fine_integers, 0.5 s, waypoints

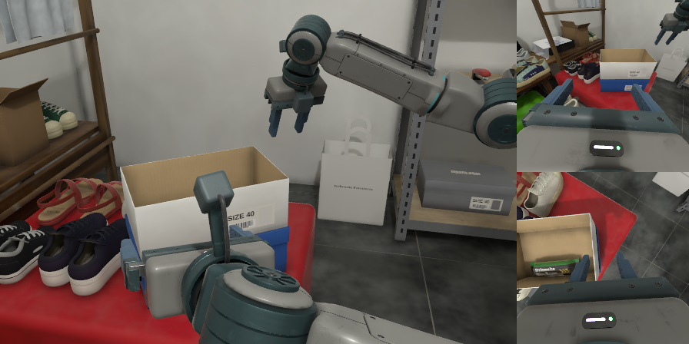R 638 -437 316, 22 -32 -92, -82 -57 0, 50. L 674 65 355, 56 -79 -27, -83 -56 -9, 110. Camera 510 449 638, 19 -88 -43, -98 -21 0
63834,-43656,31576,25841,-13443,5136,4991,67445,6474,35512,18736,-10840,14975,11000

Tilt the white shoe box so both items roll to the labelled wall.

done
